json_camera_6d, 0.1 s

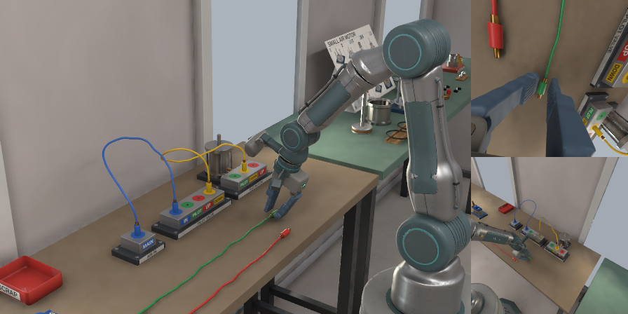R 95 135 1692, -25 77 59, -73 -55 41, 21. Camera 1664, 0 -92 -39
{"arm": {"position": [0.095, 0.135, 1.692], "rotation": [-0.637, 0.323, -0.700, -0.728, -0.551, 0.409], "gripper": 0.021}}

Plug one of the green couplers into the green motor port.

{"arm": {"position": [0.094, 0.145, 1.699], "rotation": [-0.644, 0.321, -0.695, -0.723, -0.552, 0.415], "gripper": 0.020}}
